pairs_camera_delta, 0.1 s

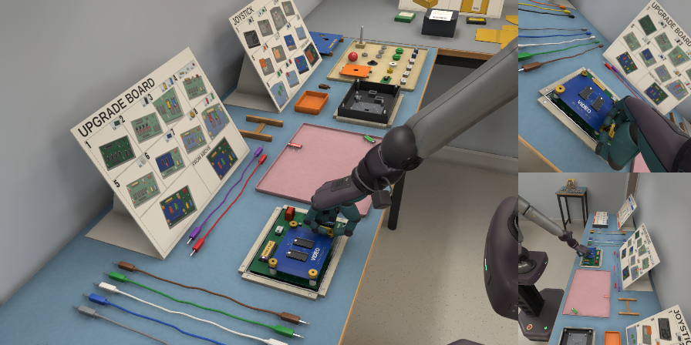R 139 123 975, 4 82 58, -97 -11 22, 4, tips 18 33 106, 18 59 108, 6 45 62, -11 42 56, -22 42 51. Base. Camera 693, -3 -82 -57

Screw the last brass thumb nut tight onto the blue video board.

position x=+1 y=+1 z=+0 rotation rx=+0.3 ry=+7.9 rz=+6.1 grip=-4 thumb thumb_x=+1 thumb_y=+6 thumb_z=-3 index index_x=+1 index_y=-8 index_z=-4 middle middle_x=+0 middle_y=-1 middle_z=+0 ring ring_x=+0 ring_y=+0 ring_z=+0 little little_x=+0 little_y=+0 little_z=+0 | base forward=+0 left=+0 turn_left=+0.0
